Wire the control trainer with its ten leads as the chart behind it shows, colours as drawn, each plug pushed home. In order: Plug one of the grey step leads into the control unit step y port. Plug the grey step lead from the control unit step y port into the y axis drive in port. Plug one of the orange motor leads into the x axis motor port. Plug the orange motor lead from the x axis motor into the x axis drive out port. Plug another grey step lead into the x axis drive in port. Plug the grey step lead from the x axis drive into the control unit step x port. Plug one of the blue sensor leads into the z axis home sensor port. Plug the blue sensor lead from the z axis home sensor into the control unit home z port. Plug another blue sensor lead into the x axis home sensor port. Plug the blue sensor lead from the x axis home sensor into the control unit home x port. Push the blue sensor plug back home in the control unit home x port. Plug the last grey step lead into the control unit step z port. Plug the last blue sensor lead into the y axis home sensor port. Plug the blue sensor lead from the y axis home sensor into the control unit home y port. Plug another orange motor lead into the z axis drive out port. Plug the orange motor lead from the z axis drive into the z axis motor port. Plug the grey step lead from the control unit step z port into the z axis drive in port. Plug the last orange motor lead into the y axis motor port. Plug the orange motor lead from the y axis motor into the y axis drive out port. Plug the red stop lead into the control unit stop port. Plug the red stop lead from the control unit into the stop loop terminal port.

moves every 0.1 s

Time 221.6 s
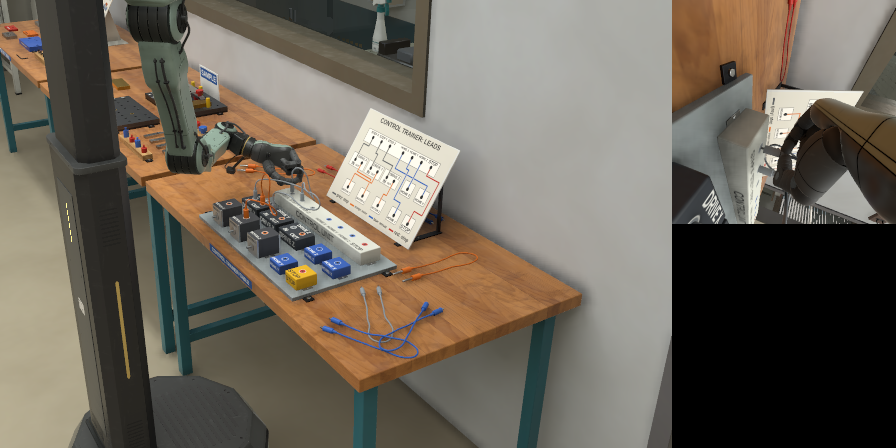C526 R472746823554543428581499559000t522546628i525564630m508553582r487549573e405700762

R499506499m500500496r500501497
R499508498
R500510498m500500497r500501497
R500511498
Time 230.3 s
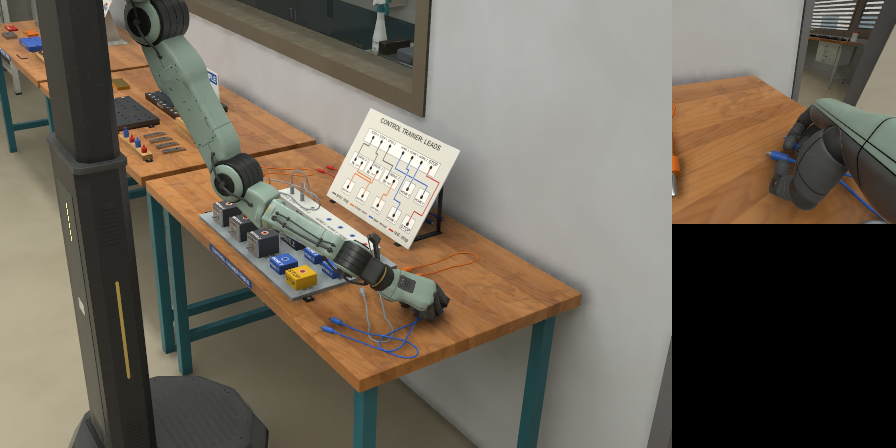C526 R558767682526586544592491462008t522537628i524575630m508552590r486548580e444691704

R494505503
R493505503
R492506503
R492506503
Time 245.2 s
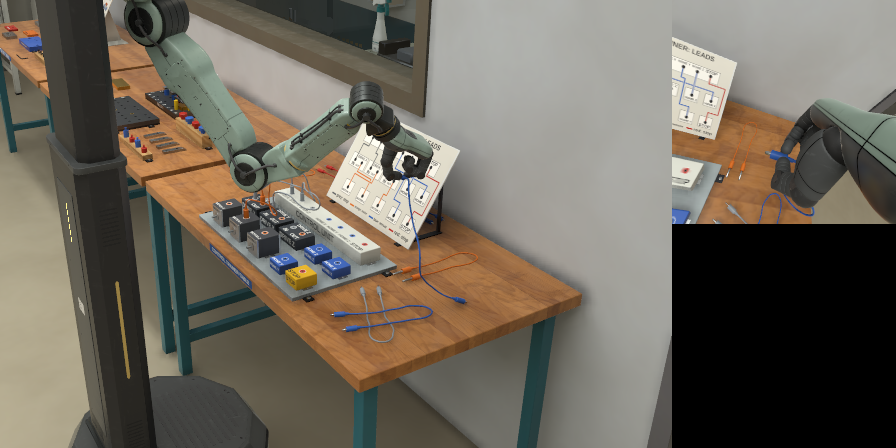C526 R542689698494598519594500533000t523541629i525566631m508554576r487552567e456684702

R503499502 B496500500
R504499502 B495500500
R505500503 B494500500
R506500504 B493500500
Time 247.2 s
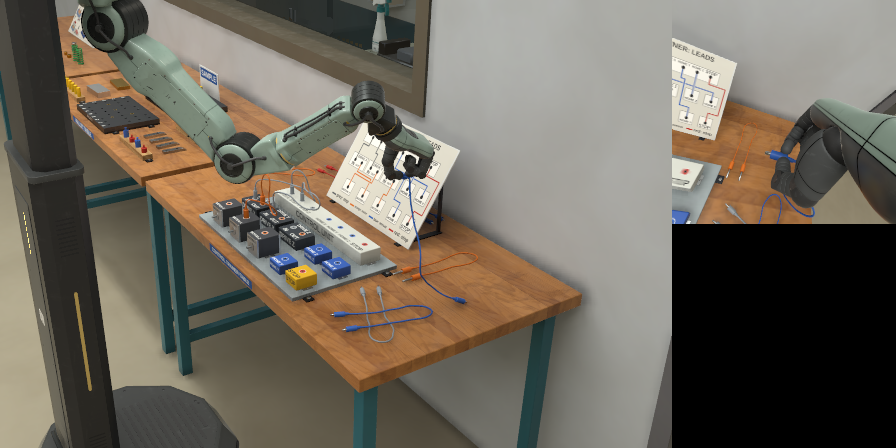C526 R543689698493598520594500533000t523541629i525566631m508554576r487552567e448675695

R514499509r500500501 B483500500
R515499509t501506497i501494496 B483500500
R515500509 B483500500
R514500509 B483500500
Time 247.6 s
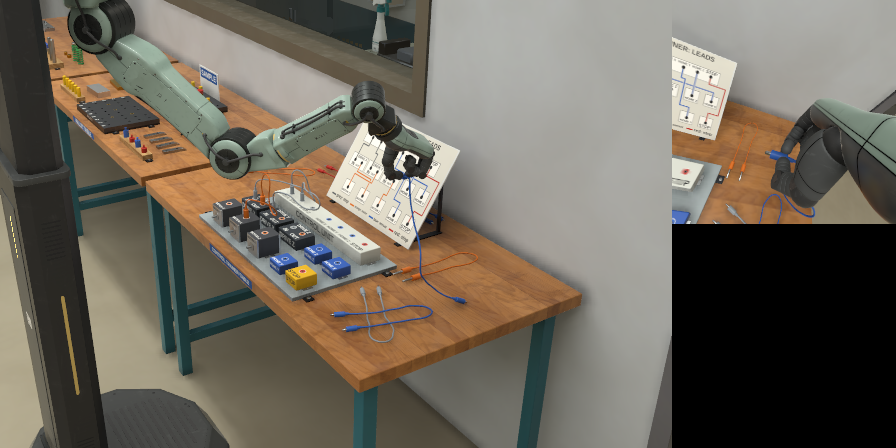C526 R543689698493598520594500533000t523541629i525566631m508554576r487552568e445671693

R514500509i501495497 B484500500
R514500508 B484500500
R514499508i501494497 B484500500
R513500509 B484500500
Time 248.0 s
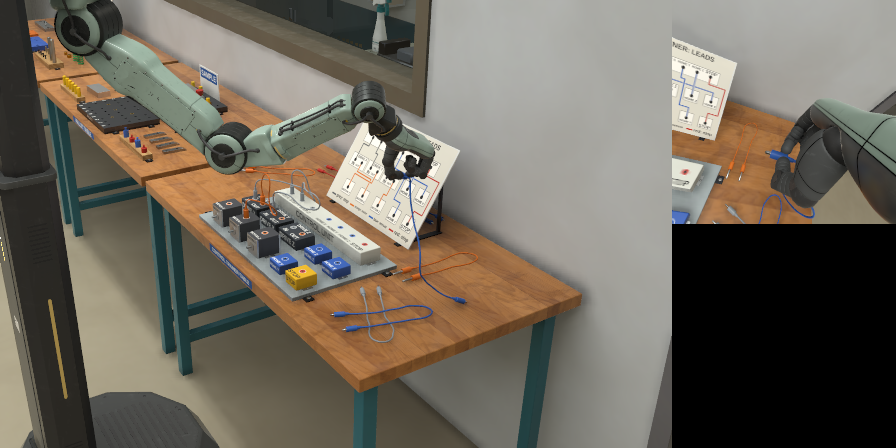C526 R543689699493598520594500533000t523541629i525566631m508554576r487552568e443667691

R513499508 B485500500
R513499508 B485500500
R512500508 B486500500
R511500507 B486500500
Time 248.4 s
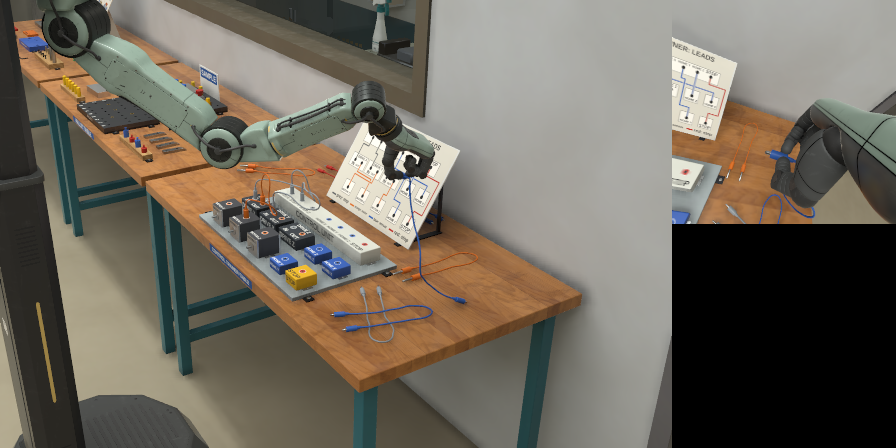C526 R544689699493598520594500533000t523541629i525566631m508554576r487552568e441663689

R511500507 B487500500
R510499506 B488500500
R510499506 B489500500
R509501506 B489500500
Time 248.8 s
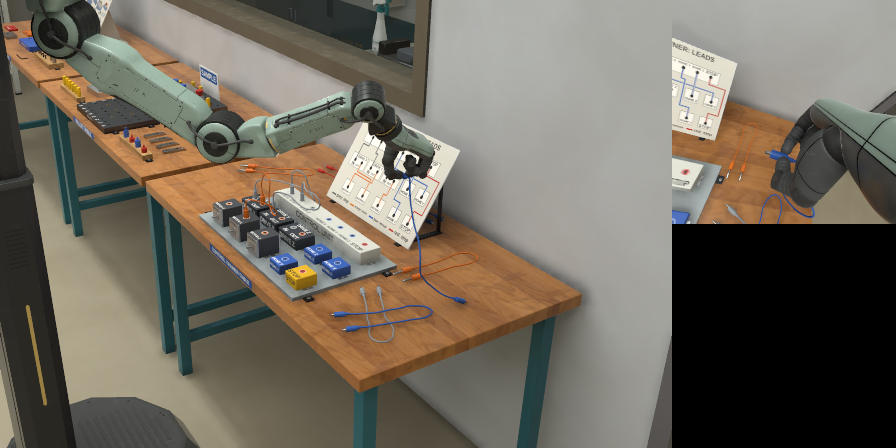C526 R543689699493598520594500533000t523541629i525566631m508554576r487552568e439659687

R509500505 B490500500
R507499505 B491500500
R506499504 B492500500
R506500504 B493500500
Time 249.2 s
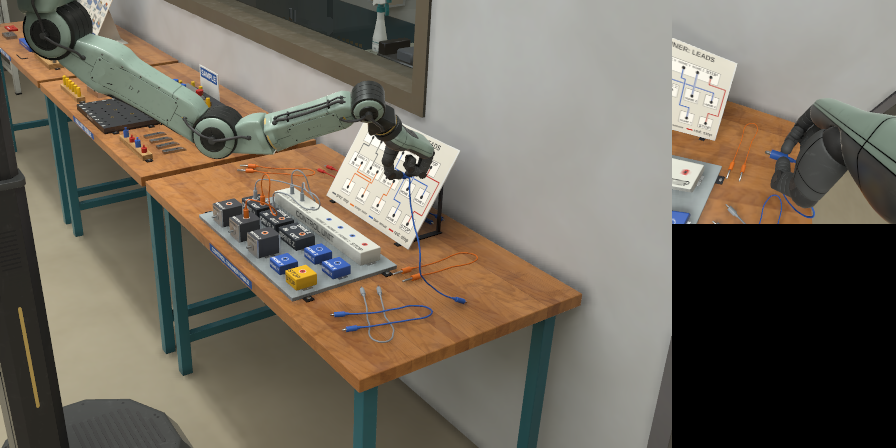C526 R543689699493598520594500533000t523541629i525566631m508554576r487552568e438656686

R505500503 B495500500
R504500502 B496500501
R503500502 B496500500
R502500502
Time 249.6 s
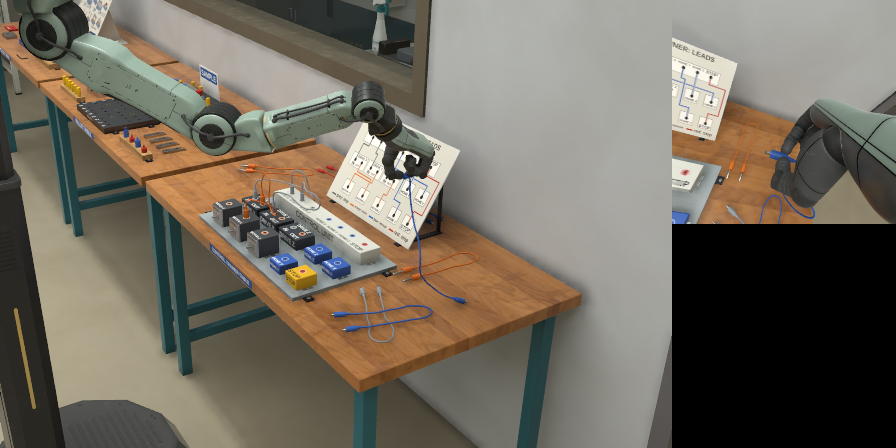C526 R543689699494598519594500533000t523541629i525566631m508554576r487552568e437654686

R501499501 B498500500
hold
hold
hold
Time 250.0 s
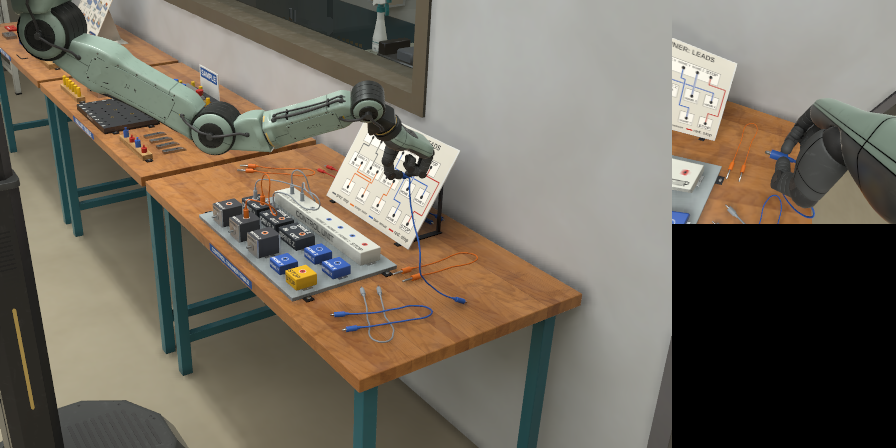C526 R543689699494598519594499533000t523541629i525566631m508554576r487552568e437654686

R498501502499499499500t501507497i502493496
R495501504498499498500i502492496
R491503508496497497500t501508497
R487505512494496495500
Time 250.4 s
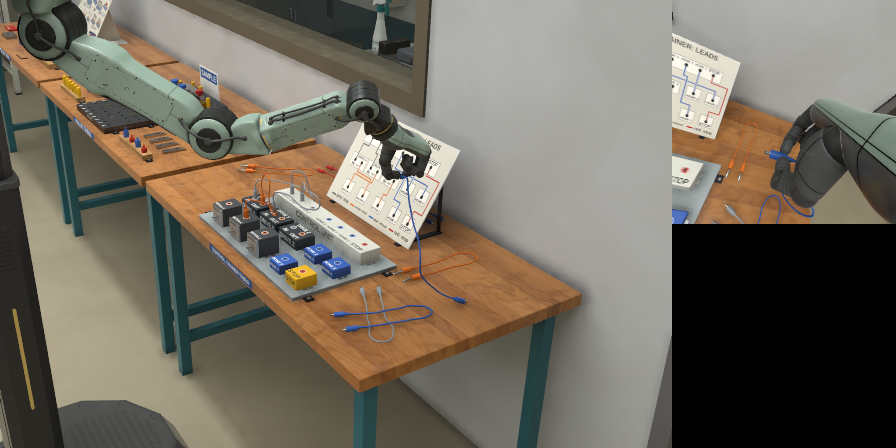C526 R541690700496599516594498535000t523541629i526566631m508554576r487552568e435658687

R484506515492494493500
R481508517490493491500t501509496i501491495
R479509519489492491500t501510495i501490494
R478510520488492491500t501512494i502488493
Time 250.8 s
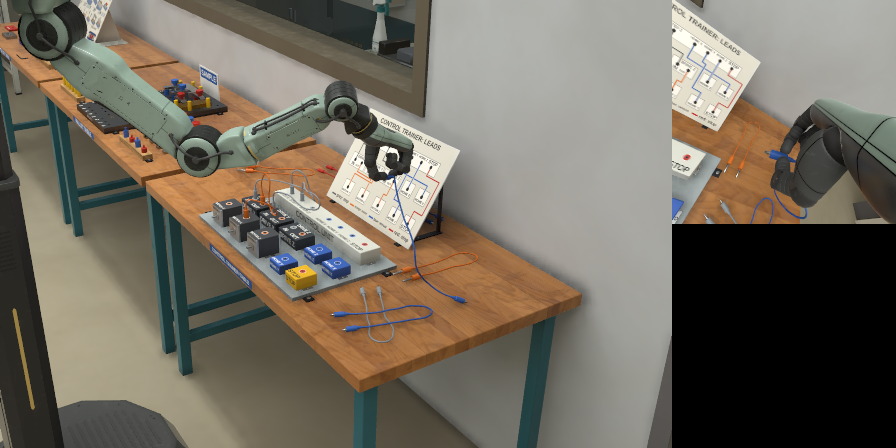C526 R534693707509600502589491545000t523542629i525566631m508554576r487552568e425672693

R478511520488492490500t501513493i502487492
R478512520488492491500t501515492i502485490
R478513520489492491500t502517491i501484489
R478514520489491491500
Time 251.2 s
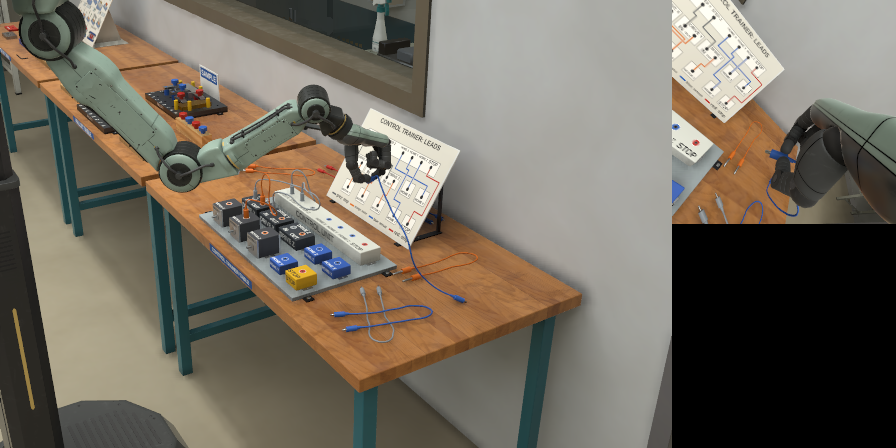C526 R525698715525596486581487557000t523542629i525566631m508554576r487552568e412684700

R477515519488491490500i503484490
R478515520488492490500
R478517520489492491500t502515493i503486491
R478518520489492490500t502516492i503484490
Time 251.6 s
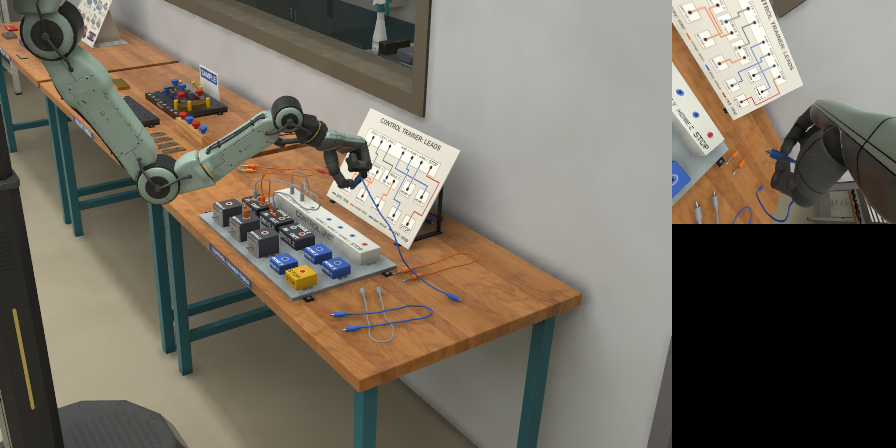C526 R517703722540589475572487568000t523542629i525566631m508554576r487552568e397694704

R478520519488492490500t501512494i502488492r500500499
R478522519488492490500t501508496i502492495m500500499
R478524519489492490500t501507496
R479526518489492490500t501508496i502491495
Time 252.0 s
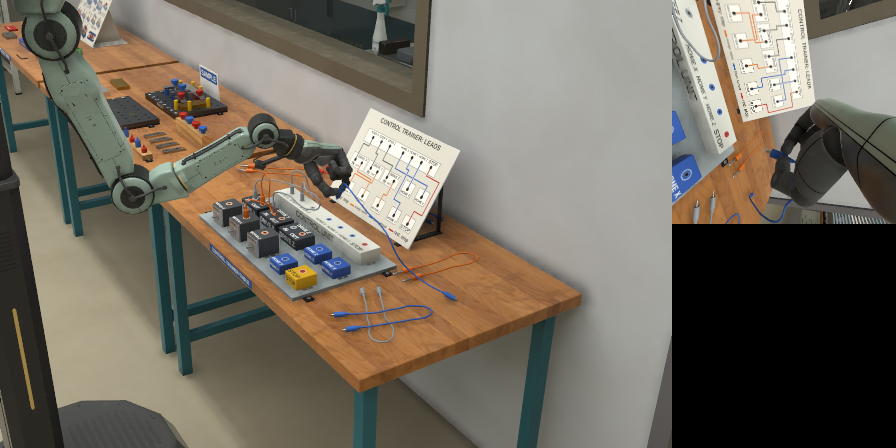C526 R507712730556576467561489579000t523542629i525566631m508554575r487552567e379701706

R480529517489492490500t500507496i501492495
R480534517489492490500m500500501
R482538515489493491500t501508496
R485540512491493492500
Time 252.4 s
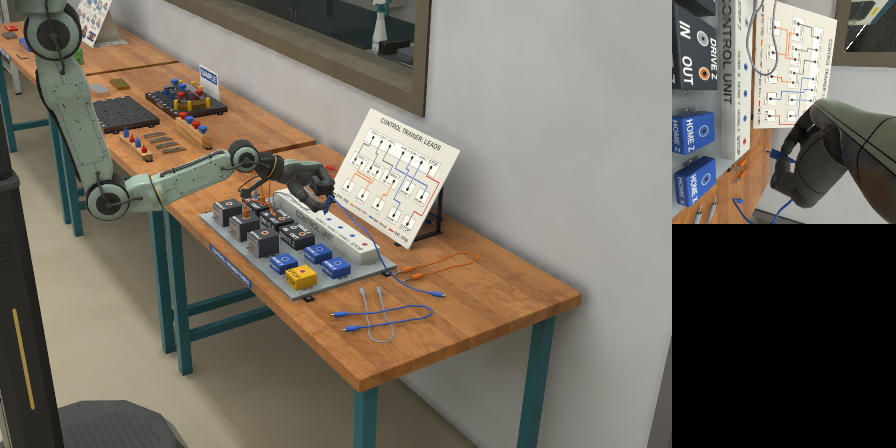C526 R498727738572558462549496587000t523541629i525566631m508554575r487552567e365704704

R489536509494495494500r500500501
R493531506495496496500t500510495i502490494
R496522504t500512495i502489494
R498513502499499499500t500508497i501492496
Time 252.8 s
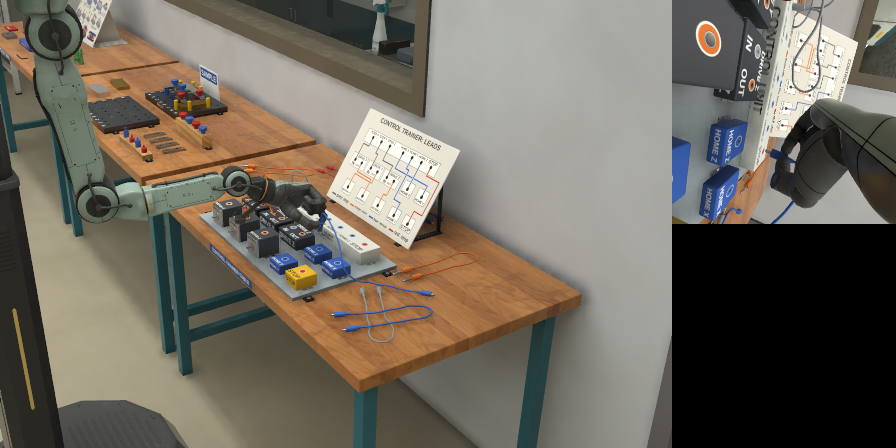C526 R495740741578550462544500590000t523541629i525566631m508554576r487552568e360705703

R499506501t501509496i502491495
R499503500t500507496i501492495
hold
Rt500507497
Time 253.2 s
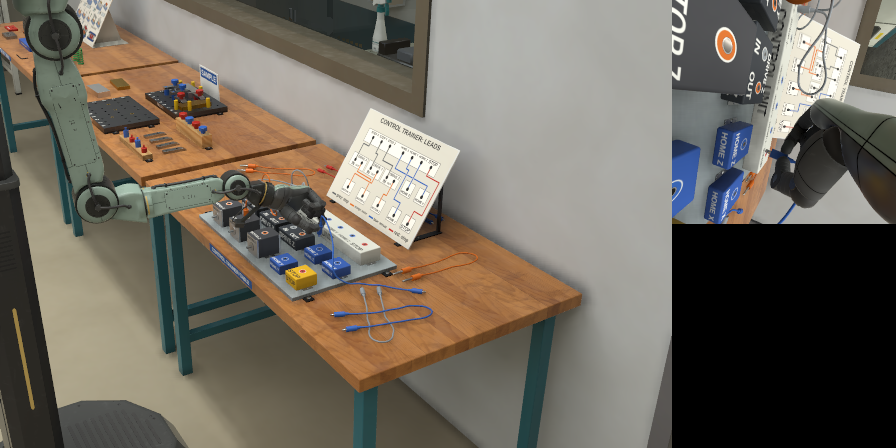C526 R495742741578550462543500590000t523541629i525566631m508554576r487552568e359705703

hold
hold
R500502500500500499500
R500506500499500497500
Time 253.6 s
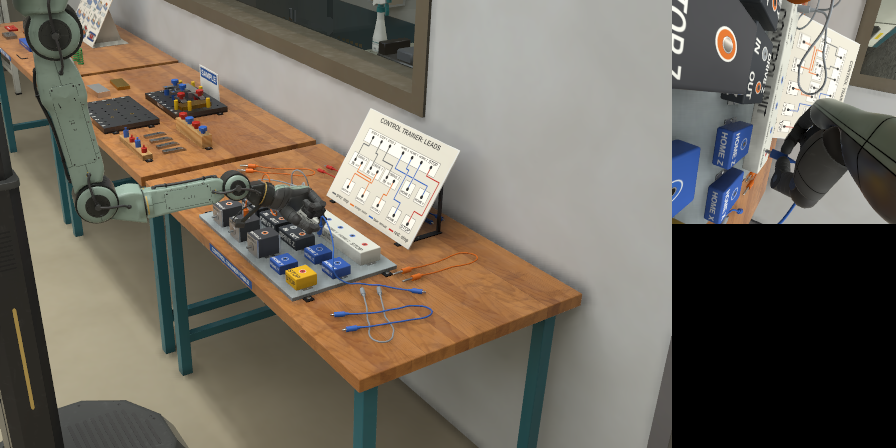C526 R495742741578549462543500590000t523541629i525566631m508554576r487552568e359705703

R499511500497501495500
R499513500497500493500
R498514501497500493500t501509496i502492495
R498513501498500494500t500508497
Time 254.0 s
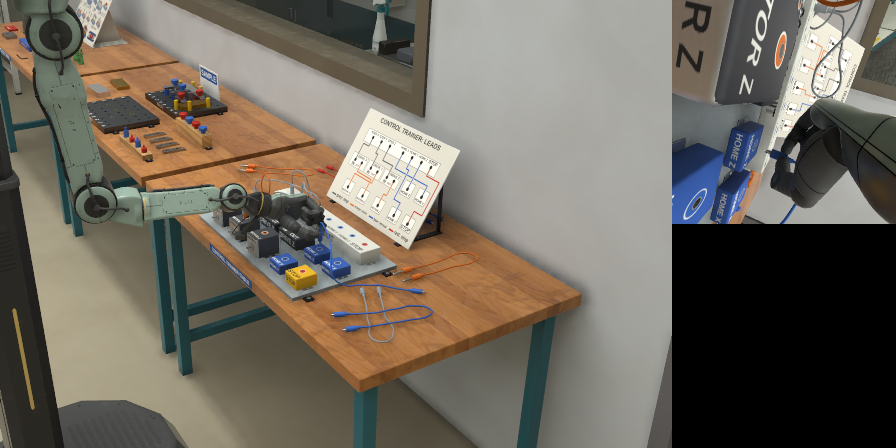C526 R495747741582540460544500590000t523541629i525566631m508554576r487552568e358705703

R499510502499499496500
R499507501
R499505500
R500504500
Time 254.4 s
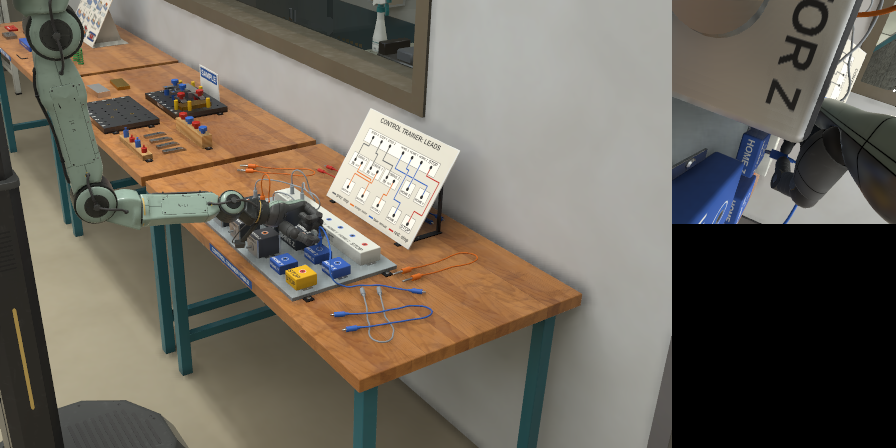C526 R494751741584537460543499590000t523541629i525566631m508554576r487552568e358705703

R500504500
R500505500
R500505499t501508496i501491495
R500505499t502510495i502490494
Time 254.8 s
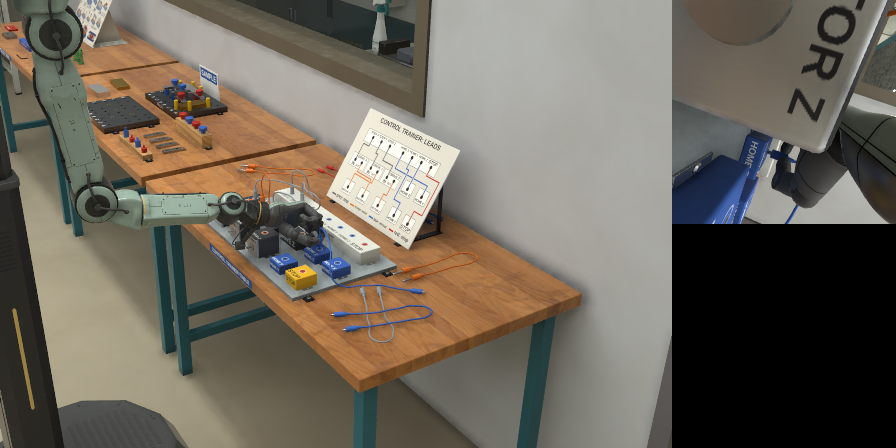C526 R494752742584537460543499590000t522542629i525566631m508554576r487552568e359705703

Rt502512495i502488493
Rt502513494i502487492
Rt503515493i502485491
Rt504516492i504484490
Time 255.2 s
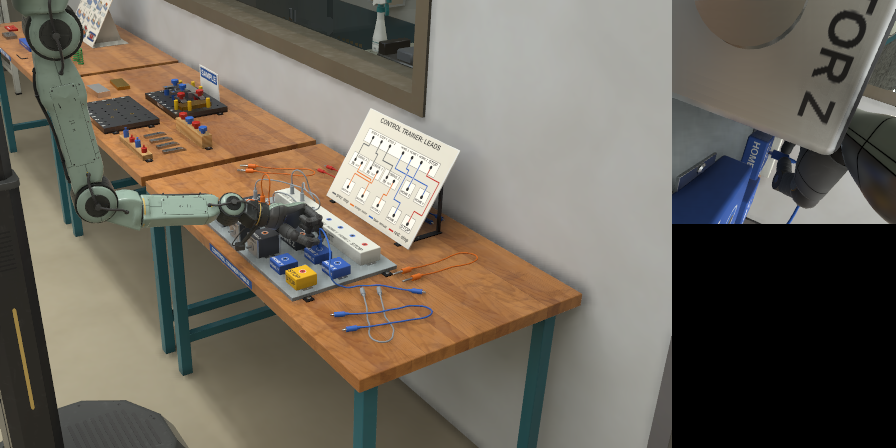C526 R494752741584537460543499590000t521542629i525566631m508554576r487552568e359705703

hold
hold
R500501500t503512494i503488492
R500500500t501504498i501496498
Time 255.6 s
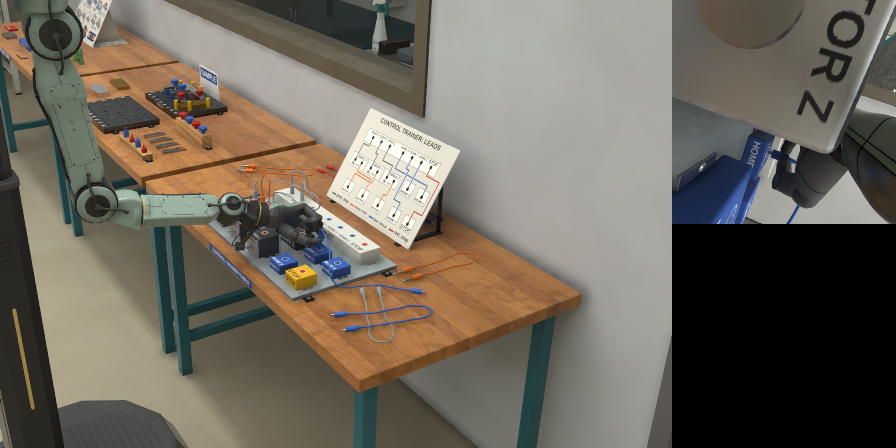C526 R494752741584537460543499590000t522542629i525566631m508554576r487552568e359705703

R501500500t500499500i499500500
R500499499i498501500
R501496498t500499500i499501500
R503493498t500499500i500501500
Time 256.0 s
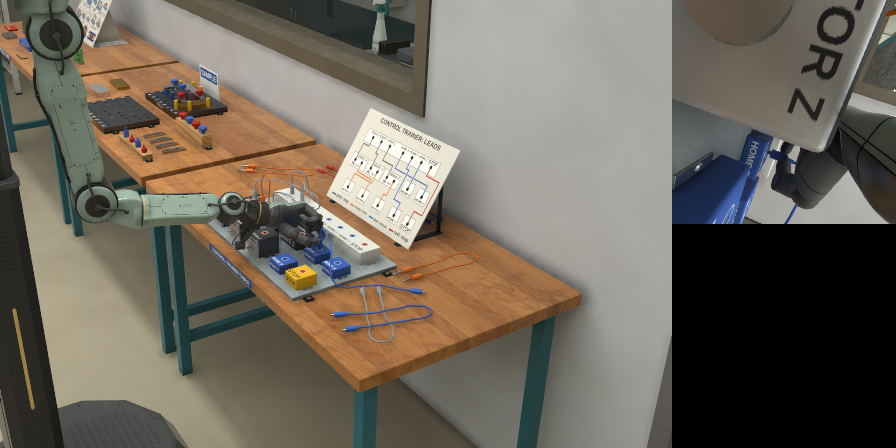C526 R495751741584537460543499590001t522540629i525568632m508554576r487552568e359705703

R503492499t499497500i499503500
R503493499t499495500i499505499
Rt500496500i499505499m500499503r500499502
Rt501500500m500498508r500497507
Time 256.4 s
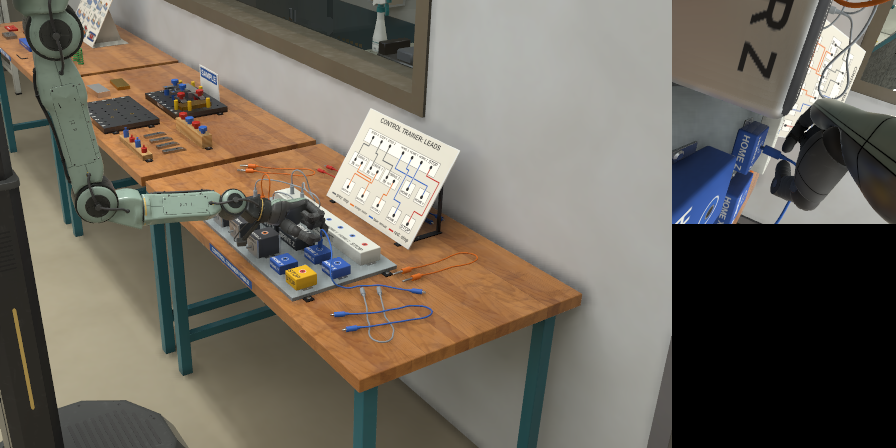C526 R496749741584537460543499590008t521536629i524572631m508554577r487552568e359705703

Rt501502500m500498509r500497508
Rt501503500m500499508r500498508
Ri500498500m500500507r500499506
Rt500504500i500495500
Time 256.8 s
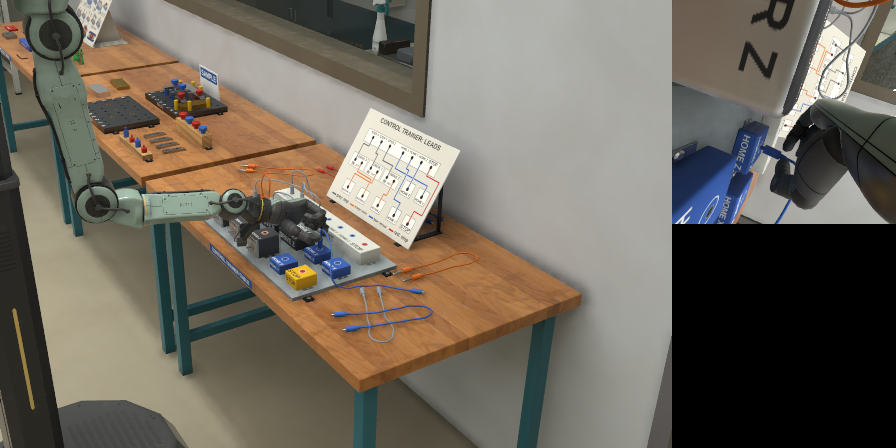C526 R496749741584537460543499590005t522539629i524573631m508552588r487548578e359705703

Rt500504500i501495500
Rt500504500i501495500
Rt500503500i501495500
Rt500503500i500495500
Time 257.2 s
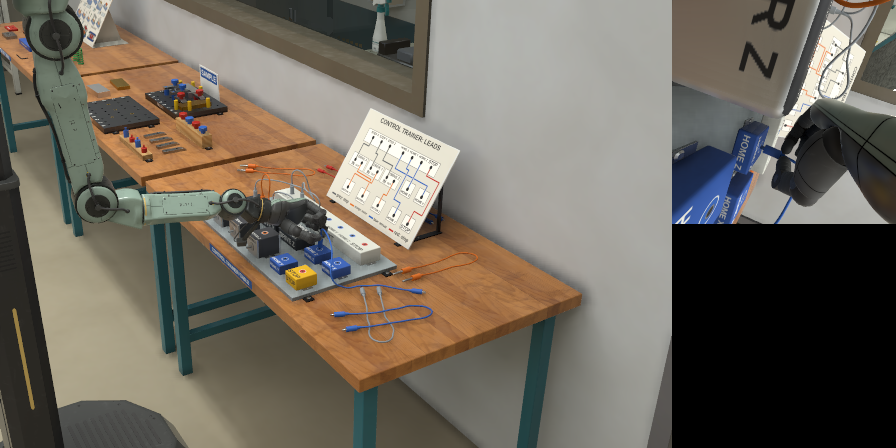C526 R496749741584537460543499590000t522542629i525568631m508552590r487548580e359705703

Rt500500499i500499499
Rt501506496i501495496m500500497r500501498
Rt502511493i502490493m500499496r500500496
Rt502515492i503487492
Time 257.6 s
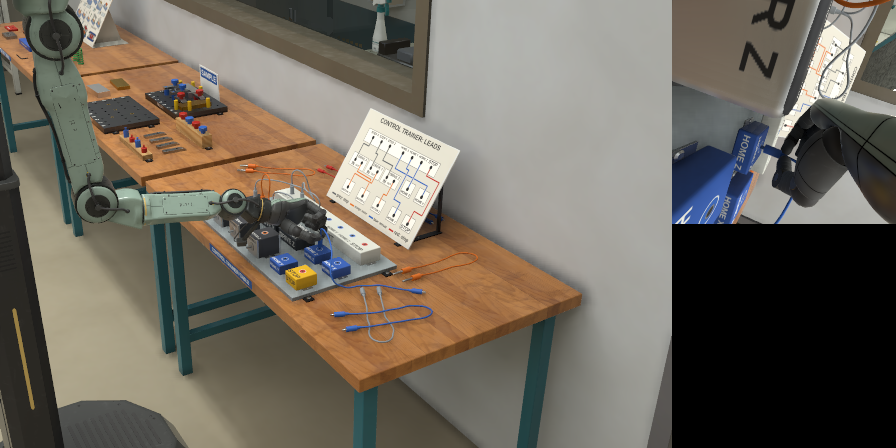C526 R496749741584537460543499590000t522543628i525565630m508552587r487549578e359705703

Rt502516492i503485492m500500496r500500496
Rm500500496r500500497
R499502500t503516492i503485491m500500496r500500497
R499504499t503517491i503484490m500500496r500501497
